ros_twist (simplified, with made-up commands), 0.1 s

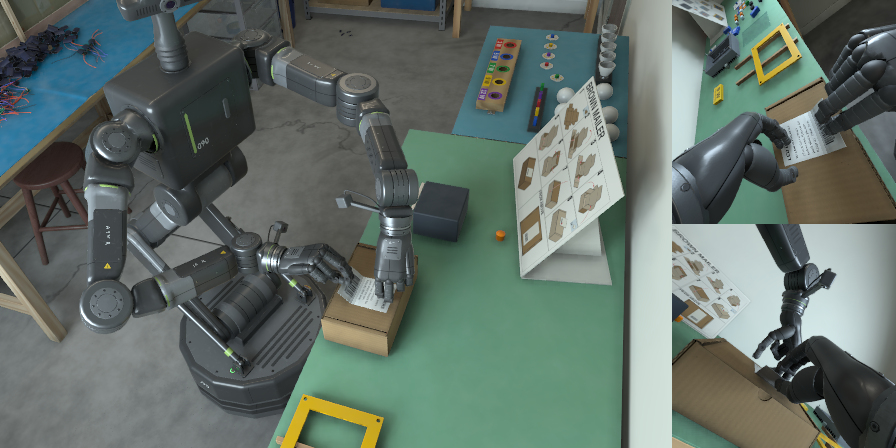R 517 -101 898, 80 17 -58, 54 22 81, 0, tips 15 40 124, 24 53 125, 6 52 126, -10 43 56, -22 42 51. L 596 -61 893, -10 20 -98, -42 88 22, 35, tips 15 -21 124, 23 -70 125, 7 -72 125, -10 -40 67, -22 -39 60. Base. Camera 1013 -687 1825, -46 54 -70, 81 58 -9

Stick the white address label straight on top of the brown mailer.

right_twist: {linear: {x: 0.010, y: 0.001, z: 0.015}, angular: {x: 0.00, y: 0.00, z: 0.00}}
right_gripper: {position: 0.002}
right_thumb: {thumb_x: 0.000, thumb_y: 0.000, thumb_z: 0.000}
right_index: {index_x: 0.000, index_y: 0.000, index_z: 0.000}
right_middle: {middle_x: -0.001, middle_y: 0.014, middle_z: -0.007}
right_ring: {ring_x: 0.000, ring_y: 0.000, ring_z: 0.000}
right_little: {little_x: 0.000, little_y: 0.000, little_z: 0.000}
left_twist: {linear: {x: 0.000, y: 0.000, z: 0.000}, angular: {x: 0.00, y: 0.00, z: 0.00}}
left_gripper: {position: 0.039}
left_thumb: {thumb_x: 0.000, thumb_y: 0.000, thumb_z: 0.000}
left_index: {index_x: 0.000, index_y: 0.000, index_z: 0.000}
left_middle: {middle_x: 0.000, middle_y: 0.000, middle_z: 0.000}
left_ring: {ring_x: 0.000, ring_y: 0.000, ring_z: 0.000}
left_little: {little_x: 0.000, little_y: 0.000, little_z: 0.000}
cmd_vel: {linear: {x: 0.000, y: 0.000}, angular: {z: 0.00}}
